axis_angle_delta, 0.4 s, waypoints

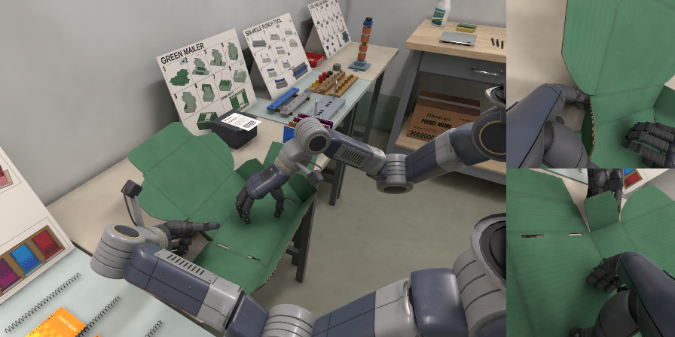R 504 -18 817, 1 0 -100, 71 70 1, 61, tips 15 8 124, 21 85 126, 4 85 125, -12 86 121, -27 88 109. L 579 125 859, -43 -85 -32, -76 14 63, 96, tips 15 12 123, 24 -106 124, 6 -106 125, -10 -40 66, -21 -39 60. Base. Camera 211 515 1402, 42 -69 -59, -86 -52 0

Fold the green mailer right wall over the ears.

right position: -0.1 0.0 -1.1; rotation: -0.71 0.70 0.00 1.6; gripper: 6.5; thumb: -0.1 0.0 -0.1; index: -0.1 0.4 -0.1; middle: 0.0 0.4 0.1; little: 0.0 0.0 0.0
left position: -1.3 -1.4 0.0; rotation: 0.05 -0.99 0.12 9.7; thumb: 0.0 0.0 0.1; index: 0.0 0.1 0.0; middle: 0.0 0.0 -0.1; ring: 0.0 0.0 0.0; little: 0.0 0.0 0.0
base: 0.0 0.0 0.0
